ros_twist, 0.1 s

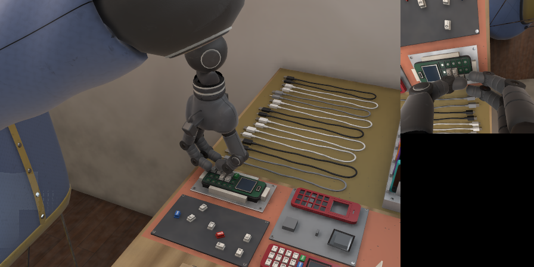R 459 274 24, 7 10 -99, -96 27 -4, 0, tips 0 -12 159, 15 12 161, -15 9 159. Camera 709 -463 573, -31 80 -52, 93 37 1

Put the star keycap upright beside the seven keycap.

twist: {linear: {x: 0.000, y: 0.000, z: 0.000}, angular: {x: 0.00, y: 0.00, z: 0.00}}
gripper: {position: 0.003}
thumb: {thumb_x: 0.000, thumb_y: -0.011, thumb_z: 0.000}
index: {index_x: 0.000, index_y: 0.020, index_z: -0.001}
middle: {middle_x: 0.000, middle_y: 0.026, middle_z: -0.001}
